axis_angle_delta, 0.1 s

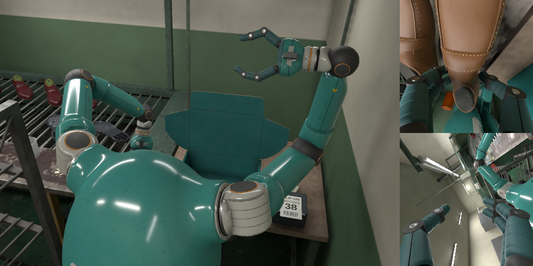R 285 -129 1448, -10 99 -5, -45 -9 -89, 61, tips 0 -40 146, 12 38 147, -12 38 147. L 393 297 850, -39 -6 -92, 43 -89 -13, 47, tips 0 32 145, 12 -33 147, -12 -31 146. Base. Camera -531 -360 1756, 77 33 -55, 40 -92 1

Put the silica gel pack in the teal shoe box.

right position: 2.6 -1.3 -5.1; rotation: -0.10 0.67 -0.73 13.4; gripper: 6.1; thumb: 0.0 0.1 0.0; index: 0.0 0.0 0.0; middle: 0.0 0.0 0.0
left position: 0.0 0.0 3.6; rotation: -0.28 0.02 0.96 0.1; gripper: 3.2; thumb: 0.0 -2.1 -0.6; index: 0.0 1.8 -0.4; middle: 0.0 1.6 -0.4
base: 0.0 0.0 0.0
